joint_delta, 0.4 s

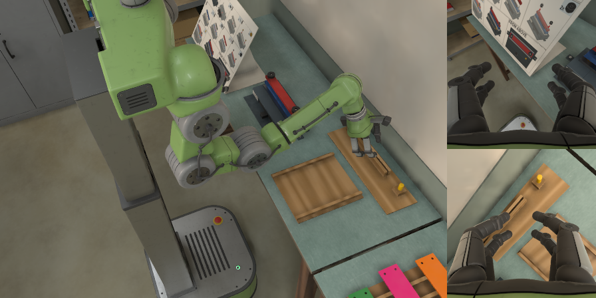R joints -5 -15 75 51 130 110 -76, 587 -216 982, 36 -22 -91, -71 -69 -11, 37, tips 18 -27 146, 18 26 147, -18 26 147, -18 -26 146. L joints -44 -59 11 141 88 118 -40, 254 306 956, 51 61 -62, 77 -64 0, 101, tips 18 59 146, 18 -58 147, -18 -58 146, -18 59 147. Torso joints 767. Base. Camera -43 -822 1999, 16 60 -78, 93 -36 -8

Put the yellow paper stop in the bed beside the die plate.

R596500454514626345316500t500500500i500500500m500501500r500500500 L500500500500500500500501t500500500i500500500r500500500 B500500500
